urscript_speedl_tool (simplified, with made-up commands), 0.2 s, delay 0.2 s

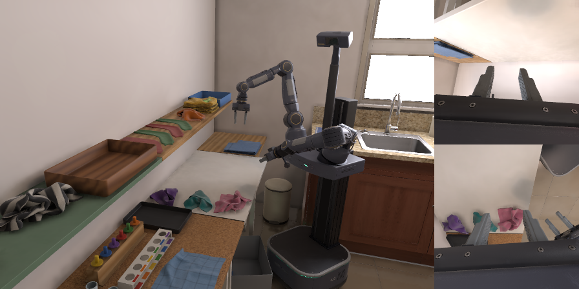R 156 537 1982, -5 97 -23, 99 1 -16, 51. L 294 715 1784, -50 59 64, -76 5 -64, 39. Base. Camera 1670, 0 33 94, 100 -1 0

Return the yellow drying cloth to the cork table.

right: speedl(in_tool([0.107, -0.067, -0.164, 0.23, -0.20, 0.57]), a=5)
right: rq_move(137)
left: speedl(in_tool([-0.008, 0.003, -0.021, 0.31, -0.40, 0.28]), a=5)
left: rq_move(165)
set_base([0.000, 0.000, 0.00])
